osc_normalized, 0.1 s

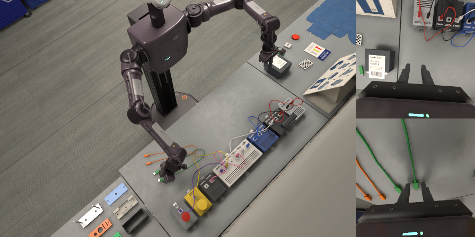R 531 -480 23, -17 -37 -91, 92 -39 -1, 29. L 516 410 213, 25 0 -97, 0 -100 0, 29. Base. Camera 946 -539 1438, -40 24 -88, 67 74 -10

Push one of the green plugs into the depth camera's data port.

[0.001, -0.006, -0.014, 0.000, 0.000, 0.000, 0.47, 0.000, 0.000, 0.000, 0.000, 0.000, 0.000, 0.47, 0.000, 0.000, 0.000]
